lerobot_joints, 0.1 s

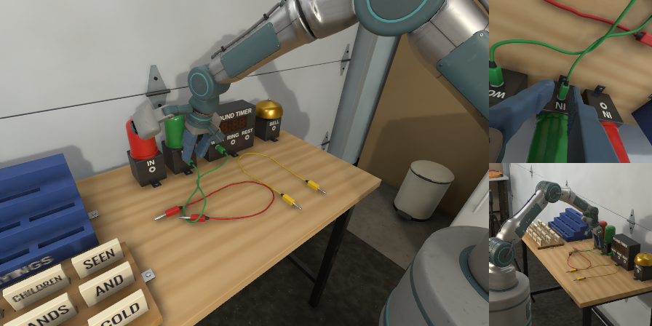R joints -41 47 76 0 35 19, 594 499 80, 27 24 -93, -40 91 12, 29. Torso joints 119. Base. Camera -51 550 471, 79 -28 -55, -31 -95 4
{"j1.pos": -41.5, "j2.pos": 47.5, "j3.pos": 76.4, "j4.pos": 0.3, "j5.pos": 34.8, "j6.pos": 18.6, "grip.pos": 32, "t1.pos": 118.9, "forward.pos": 0.0, "left.pos": 0.0, "turn_left.pos": 0.0}

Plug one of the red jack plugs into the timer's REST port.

{"j1.pos": -42.6, "j2.pos": 42.0, "j3.pos": 83.0, "j4.pos": 4.8, "j5.pos": 34.0, "j6.pos": 8.4, "grip.pos": 32, "t1.pos": 119.0, "forward.pos": 0.0, "left.pos": 0.1, "turn_left.pos": 0.0}
